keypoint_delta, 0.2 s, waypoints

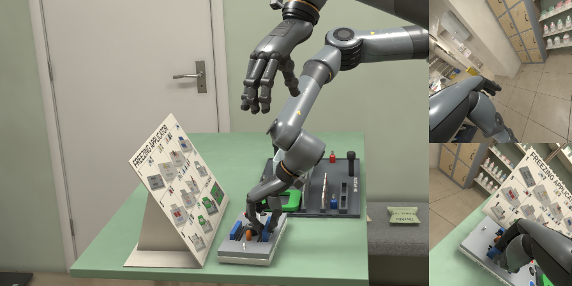R 76 682 1506, 2 100 6, -96 0 27, 7, tips 17 34 123, 24 57 125, 6 58 124, -13 42 57. L 85 286 1180, 0 100 0, 71 0 70, 96, tips 17 13 122, 29 -106 123, 6 -107 125, -18 -107 121. Camera 748, -2 29 96, 100 7 0

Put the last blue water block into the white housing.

R504501507488501491502500488t502515495i499492497m500494497r500499501 L500500500
